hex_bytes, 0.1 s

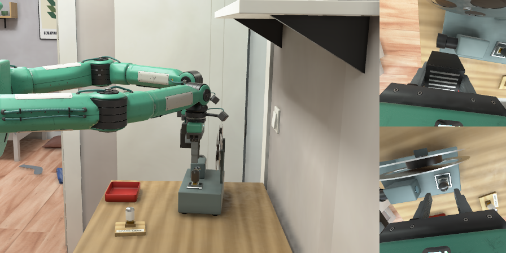R 25 433 1541, 0 100 0, -12 0 -99, 49. L 4 414 1735, -1 100 0, -12 0 -99, 58. Base. Camera 1414, 0 21 98, 100 -1 0

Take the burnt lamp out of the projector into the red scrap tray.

7FF8018428008008008E0800800800800800800914800800800
